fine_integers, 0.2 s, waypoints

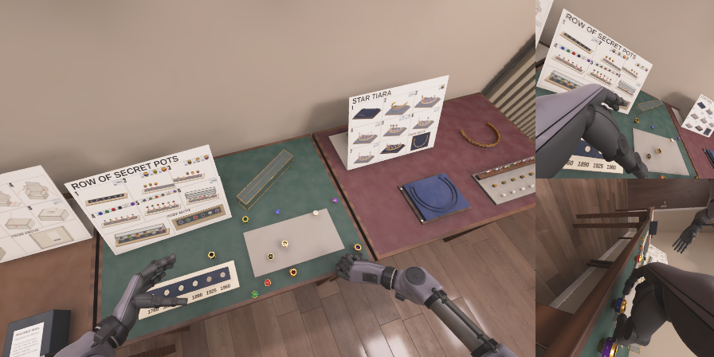R 316 -327 20, 79 0 -61, 0 100 0, 20, tips 15 23 109, 23 71 110, 5 44 74, -11 40 66, -27 38 59. L 369 170 237, 9 -90 -43, -95 -20 22, 96, tips 15 12 123, 26 -105 124, 5 -106 125, -16 -106 122, -40 -102 103. Base. Head -17 60. Camera 223 -20 877, 47 -15 -87, -30 -96 0
31615,-32735,1980,-10,22320,-37,1957,1506,2259,10863,2304,7062,11000,500,4372,7413,-1128,3975,6588,-2709,3778,5907,36860,17020,23657,17485,-12287,8737,9600,1506,1196,12310,2592,-10542,12444,500,-10619,12530,-1612,-10633,12169,-3973,-10204,10318,0,0,0,-3004,10505

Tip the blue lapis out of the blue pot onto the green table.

32007,-32695,1420,-12,22341,-55,1950,1510,2241,10863,2249,7072,10994,500,4380,7383,-1145,3998,6567,-2736,3772,5915,36858,17023,23657,17497,-12302,8713,9600,1500,1194,12310,2592,-10540,12445,500,-10616,12531,-1611,-10632,12169,-3972,-10201,10319,3,12,0,-3000,10505
